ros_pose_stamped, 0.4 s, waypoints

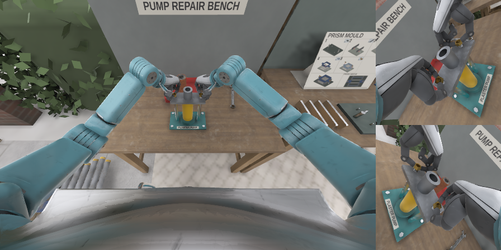R 550 -66 212, 1 2 -100, 86 50 2, 7, tips 16 32 106, 18 61 108, 6 45 63. L 548 66 214, 3 -2 -100, -86 50 -3, 6, tips 18 -32 106, 18 -61 108, 6 -45 63. Base. Head 0 58. Camera 111 0 651, 53 0 -85, 0 -100 0
right_pose: {position: {x: 0.5502, y: -0.0663, z: 0.2124}, orientation: {x: -0.498, y: -0.867, z: -0.010, w: 0.002}}
right_gripper: {position: 0.0067}
right_thumb: {thumb_x: 0.0165, thumb_y: 0.0316, thumb_z: 0.1064}
right_index: {index_x: 0.0179, index_y: 0.0614, index_z: 0.1081}
right_middle: {middle_x: 0.0064, middle_y: 0.0453, middle_z: 0.0630}
left_pose: {position: {x: 0.5480, y: 0.0664, z: 0.2140}, orientation: {x: -0.499, y: 0.866, z: -0.014, w: 0.006}}
left_gripper: {position: 0.0062}
left_thumb: {thumb_x: 0.0181, thumb_y: -0.0318, thumb_z: 0.1060}
left_index: {index_x: 0.0183, index_y: -0.0612, index_z: 0.1076}
left_middle: {middle_x: 0.0062, middle_y: -0.0448, middle_z: 0.0630}
base: {forward: 0.0000, left: 0.0000, turn_left: 0.000}
head: {pan: -0.001, tilt: 1.014}

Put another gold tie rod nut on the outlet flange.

right_pose: {position: {x: 0.5507, y: -0.0668, z: 0.2062}, orientation: {x: -0.498, y: -0.867, z: -0.010, w: 0.002}}
right_gripper: {position: 0.0000}
right_thumb: {thumb_x: 0.0162, thumb_y: 0.0354, thumb_z: 0.1043}
right_index: {index_x: 0.0191, index_y: 0.0550, index_z: 0.1051}
right_middle: {middle_x: 0.0064, middle_y: 0.0454, middle_z: 0.0630}
left_pose: {position: {x: 0.5481, y: 0.0671, z: 0.2063}, orientation: {x: -0.499, y: 0.866, z: -0.013, w: 0.006}}
left_gripper: {position: 0.0000}
left_thumb: {thumb_x: 0.0176, thumb_y: -0.0357, thumb_z: 0.1046}
left_index: {index_x: 0.0193, index_y: -0.0552, index_z: 0.1051}
left_middle: {middle_x: 0.0062, middle_y: -0.0448, middle_z: 0.0629}
base: {forward: 0.0002, left: 0.0000, turn_left: 0.000}
